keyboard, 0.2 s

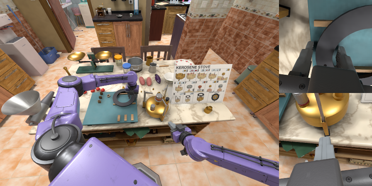R 192 598 263, -27 57 77, 95 0 33, 0. L -53 642 513, 0 100 0, -99 0 10, 46. Base. Head 31 49. Camera 701, 0 75 66, 100 0 0

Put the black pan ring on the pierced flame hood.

L> f1
